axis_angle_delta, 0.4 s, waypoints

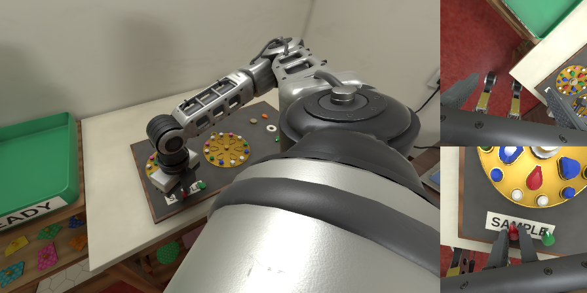R 300 -250 808, 0 0 -100, -8 -100 0, 18. L 462 -12 1089, 0 0 -100, 0 -100 0, 110. Base. Head -60 45. Camera 81 -70 1251, 35 -61 -71, -87 -50 0

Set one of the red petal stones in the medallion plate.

right position: -0.4 -1.4 2.5; rotation: 0.01 -0.01 -1.00 2.0; gripper: 0.0
base: 0.0 0.0 0.0
head: 0.1 0.0
